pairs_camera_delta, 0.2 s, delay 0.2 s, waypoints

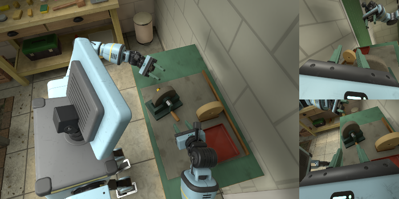R 140 115 811, -22 -42 88, 96 -26 11, 44. L 58 -139 989, 70 52 -48, -46 85 25, 44. Base. Camera 1922, -6 -48 -87

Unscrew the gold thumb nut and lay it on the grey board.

R: position x=+18 y=-40 z=+87 rotation rx=-8.6 ry=+0.0 rz=-9.9 | L: position x=-29 y=+11 z=+83 rotation rx=+10.4 ry=+8.0 rz=+6.4 | base forward=+0 left=+0 turn_left=+0.0
